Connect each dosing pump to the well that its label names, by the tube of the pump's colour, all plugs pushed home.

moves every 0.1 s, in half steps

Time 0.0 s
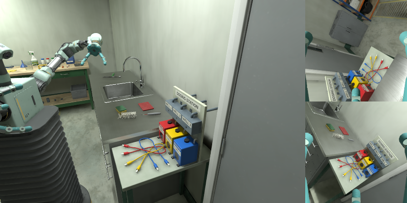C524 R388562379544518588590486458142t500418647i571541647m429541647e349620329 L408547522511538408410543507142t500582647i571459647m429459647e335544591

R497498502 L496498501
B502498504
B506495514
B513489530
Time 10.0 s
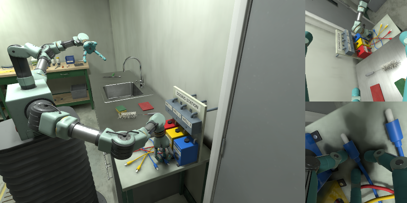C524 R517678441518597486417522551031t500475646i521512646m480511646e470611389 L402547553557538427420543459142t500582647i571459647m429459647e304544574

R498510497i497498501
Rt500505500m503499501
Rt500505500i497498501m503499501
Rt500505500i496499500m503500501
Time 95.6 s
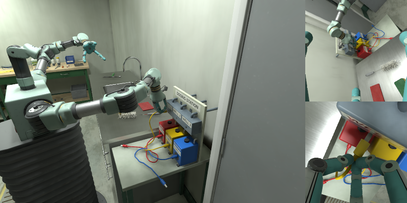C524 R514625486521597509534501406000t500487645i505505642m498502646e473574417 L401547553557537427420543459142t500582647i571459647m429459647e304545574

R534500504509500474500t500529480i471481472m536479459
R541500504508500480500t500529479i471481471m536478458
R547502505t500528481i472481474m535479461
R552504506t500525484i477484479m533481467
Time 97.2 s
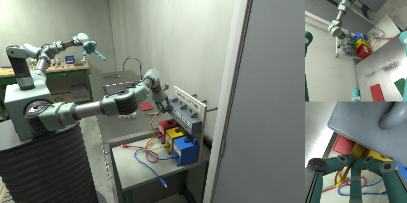C524 R519624488531594513535501406002t500487645i502505642m491504649e474576416 L402547553557538427420543459142t500582647i571459647m429459647e305545574

R487506492i498496498m520489488
R488506493t500509496i496495497m520489487
Ri495495497m520488487
hold
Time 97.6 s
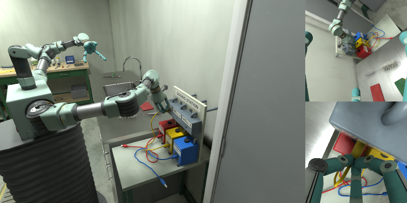C524 R518624487532594513535502406001t500487645i504504642m494504649e474577414 L403547553557538427420543459142t500582647i571459647m429459647e304545574

Rt500504498i499498500m514492492
Rt500503499i501499501m511493493
hold
Rt500502499i502500501m509495494
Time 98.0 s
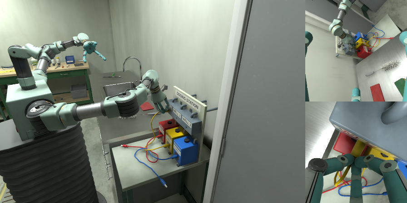C524 R518624487532594513534502406001t500487645i505503643m494504649e474577413 L402547553557538427420543459142t500582647i571459647m429459647e304545574

R495502496t500498500i507503502m500500496
R493498497t500494501i511506504m491505498
R493494497t500493501i512506504m488506499
R494490499t500494501i511506503m488506500
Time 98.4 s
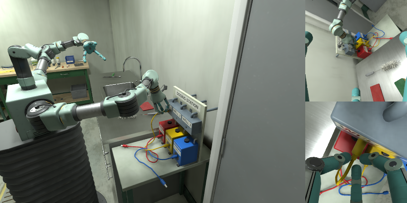C524 R517624487532594513534502406019t500481646i515509646m486508646e474576413 L402547553557538427420543459142t500582647i571459647m429459647e304545574

R493484497t500497500m494503500
R493486497t500499500i502501500
hold
hold
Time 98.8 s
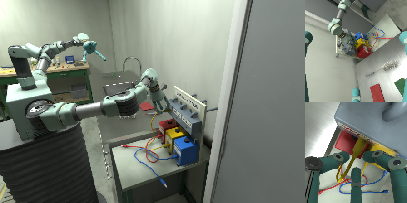C524 R517623487532594513534501406026t500479646i518511646m483510646e474575413 L402547553557538427420543459142t500582647i571459647m429459647e304545574

R498496497t500501500
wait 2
R498492497t500496500i503502500m496502500
R495486496
R488470493
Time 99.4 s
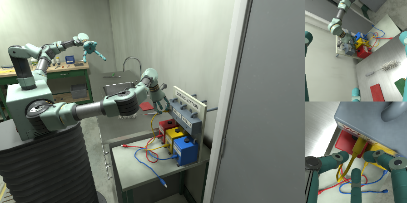C524 R517622487532594513534501406030t500477646i520512646m480512646e474575413 L402547553557538427420543459142t500582647i571459647m429459647e304545574

R479458487500502500500
R465448473498510504500
R451448451496522508500
R445462421493540514500
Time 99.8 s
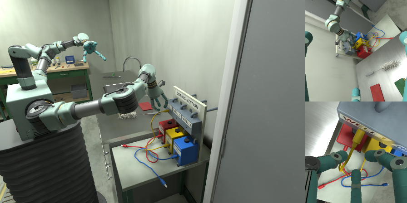C524 R512615484531594511530501405033t500476646i521513646m479512646e473570410 L402547553557538427420543459142t500582647i571459647m429459647e304545574

R447480391492554520500
R460504368492562524500
R472520357493566526500
R484534354494564528500
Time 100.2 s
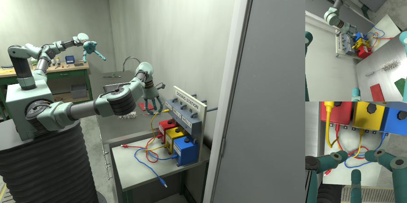C524 R505614465521598499499499400033t500476646i521513646m479512646e472568398 L402547553557538427420543459142t500582647i571459647m429459647e304545574

R493546356496564527500
R499554359498560526500
R503564361499558524500
R508572365503556522500
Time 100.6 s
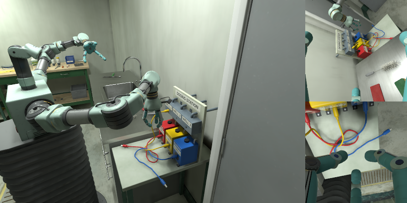C524 R504623442505600493465495406033t500476646i521513646m479512646e470573383 L402547553557538427420543459142t500582647i571459647m429459647e304545574

R512580370504554521500
R514590377506552520500
R515598386508548519500
R515610401507542514500
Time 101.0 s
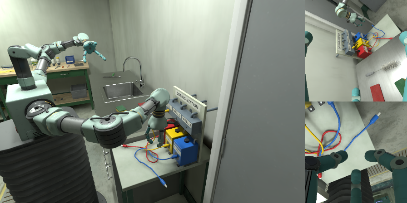C524 R506637421492600496440492420033t500476646i521513646m479512646e466582369 L402547552557538427420543459142t500582647i571459647m429459647e304545574

R517620414506536513500
R516626434504528509500
R516626451503520505500
R512608471
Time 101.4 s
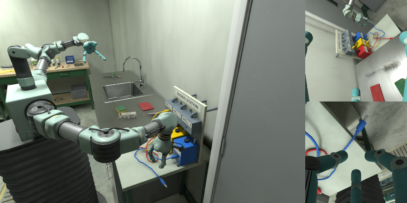C524 R509657409485599502428490432033t500476646i521513646m479512646e463591364 L402547552557538427420543459142t500582647i571459647m429459647e304545574

R508580483
R504546492
R501520497500500500500
hold
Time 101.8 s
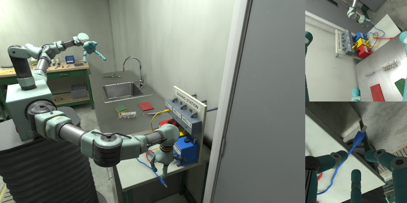C524 R510668407485599502426490433033t500476646i521513646m479512646e463595365 L403547552557538427420543459142t500582647i571459647m429459647e304545574

hold
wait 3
R497496502
R497494502
hold
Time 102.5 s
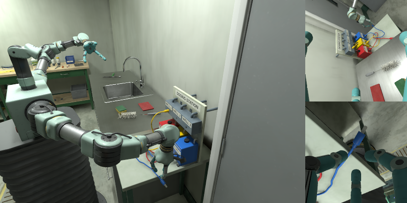C524 R510668407484599502426490433033t500476646i521513646m479512646e464596365 L402547552557538427420543459142t500582647i571459647m429459647e304545574

hold
hold
hold
R496510501
R496526501503502501500
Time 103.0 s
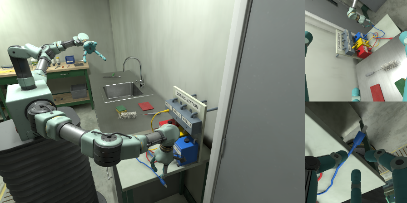C524 R510668408485599502426490433033t500476646i521513646m479512646e464596365 L402547552557538427420543459142t500582647i571459647m429459647e304545574

R494544502504504502500
R494552499
R496550498
R498542497
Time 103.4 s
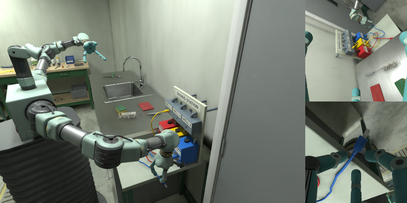C524 R510676408483599504425490434033t500476646i521513646m479512646e464599366 L402547552557538427420543459142t500582647i571459647m429459647e304545574

R499530498
R499518498
R499510498
hold
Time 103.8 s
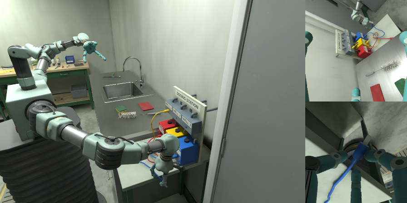C524 R510681407483599504425490434033t500476646i521513646m479512646e464601367 L402547552557538427420543459142t500582647i571459647m429459647e304545574

hold
hold
Rt500504500i497498500m503498500
Ri496497500
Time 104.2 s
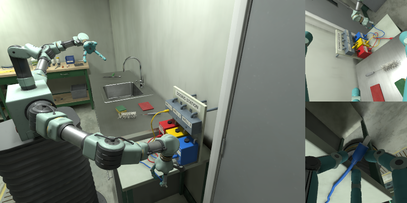C524 R510681407484599504425490434030t500478646i520512647m480512646e464601367 L402547552557538427420543459142t500582647i571459647m429459647e304545574

Rt500505500m503498500
Rt500505500i496497500m503498500
Rt500504500i496498500m503498500
Rt500505500i496498500m503498500
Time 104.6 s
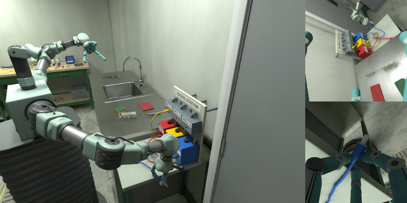C524 R510681407484599504425490434020t500483647i516510647m484509646e464601367 L402547552557538427420543459142t500582647i571459647m429459647e304545574

Rt500499500i499500500m504498501
Rt500499500
Ri501500499m504498500
Rm505497500
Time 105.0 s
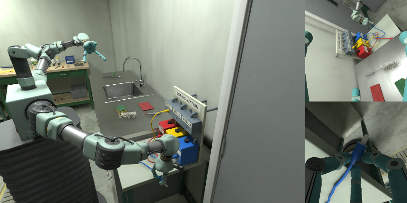C524 R510681407484599504425490434018t500482647i516510647m488507647e464601367 L402547552557538427420543459142t500582647i571459647m429459647e304545574

Rm505497500
Rm505497500
Rm506497499
Rm506497499
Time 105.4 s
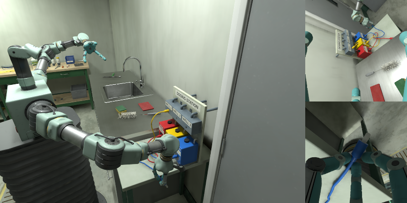C524 R510681407484599504425490434014t500482647i516510646m493504647e464601367 L402547552557538427420543459142t500582647i571459647m429459647e304545574

Rm506497499
Rm505497500
Rm503497499
Rt500515493i483490491m516490487
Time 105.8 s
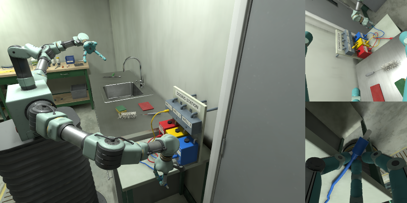C524 R510681407484599504425490434011t500482647i516510646m497502647e464601367 L402547552557538427420543459142t500582647i571459647m429459647e304545574

Rt500524486i473484481m526484475
Rt500519491i480488488m521487482
Rt500518490i485491490m523486480
Rt500522487i482489486m527484475
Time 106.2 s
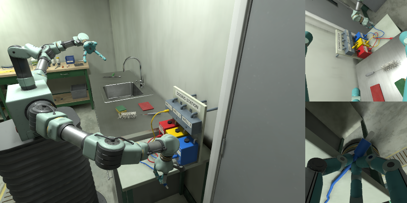C524 R510681407484599504425490434001t500486645i507505642m498502646e464601367 L402547552557538427420543459142t500582647i571459647m429459647e304545574

Rt500525484i478486481m531482469
hold
Ri478486482
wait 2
R497490499
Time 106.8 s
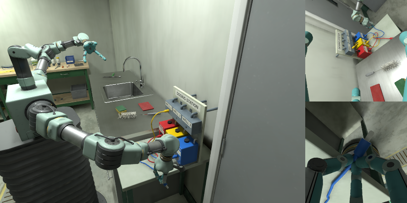C524 R510681407484599504425490434000t500486645i506505641m498502646e464601367 L402547552557538427420543459142t500582647i571459647m429459647e304545574

R497480499
R496460501499498498500
R493440500498496497500
R488414503498488494500
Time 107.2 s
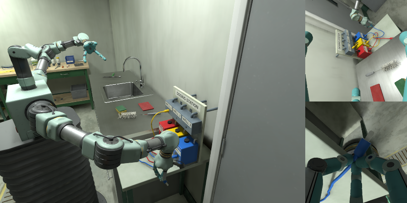C524 R510675407484599503426491433000t500486645i506505641m498502646e464599366 L402547552557538427420543459142t500582647i571459647m429459647e304545574

R481392508499480491500
R478378517497470488500
R477374527497464485500
R477376542497456485500t500526483i477486480m532481467
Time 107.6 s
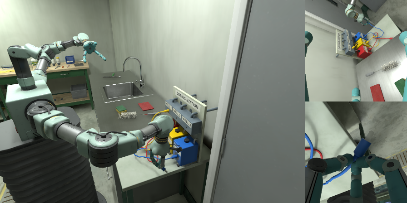C524 R507656410491600500437495422000t500486645i506505641m498502646e462592361 L402547552557538427420543459142t500582647i571459647m429459647e304545574

R481380554500450486500t500525484i478487482m531482469
R484388566499444488500
R488398575501440490500
R492410585500438493500i480486482
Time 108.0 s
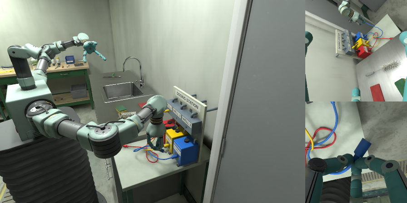C524 R505639421499600499464498407000t500486645i504505641m498502646e463586364 L402547552557538427420543459142t500582647i571459647m429459647e304545574

R496420592500436493500t500527483i478485480m532481467
R501432595500436493500t500530480i475483476m535479461
R506442599501436490500t500533476i472482470m538477455
R514452601501438487500t500528481i476484477m534479463
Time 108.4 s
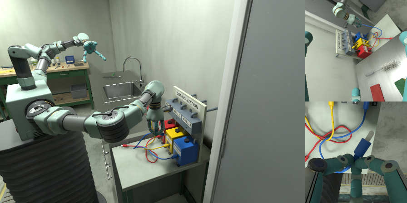C524 R506628436504600499499499400000t500487645i504505641m498502646e468579375 L402547553557538427420543459142t500582647i571459647m429459647e304545574

R522462605503440483500t500525485i480486482m531481470
R534472605505444482500
R544482603507450481500t500525484m531481469
R553492590506462484500
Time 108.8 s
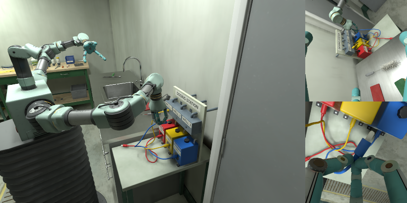C524 R512624454513599503530500404000t500486645i504505641m498502646e471575388 L402547553557538427420543459142t500582647i571459647m429459647e304545574

R556502573507474488500
R549506552504486492500
R537506530
R522502514
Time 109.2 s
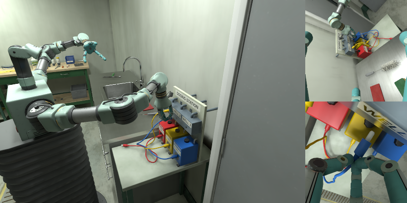C524 R520625463516598507538500407000t500486645i504505642m498502646e473576398 L402547553557538427420543459142t500582647i571459647m429459647e304545574

hold
hold
hold
hold
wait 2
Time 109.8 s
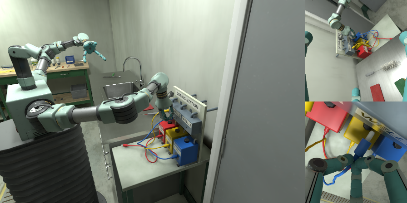C524 R521625463517598507538500407000t500486645i504505642m498502646e473576399 L402547553557538427420543459142t500582647i571459647m429459647e304545574

hold
R498498497
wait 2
R500500493
R505502489
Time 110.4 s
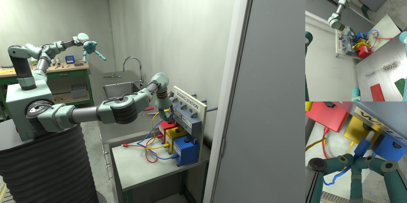C524 R521625463517598507538500407000t500487645i504505642m498502646e473576399 L402547553557538427420543459142t500582647i571459647m429459647e304545574

R510504486
R514502488500498500500
R514500493498496501500
R515496497498494501500
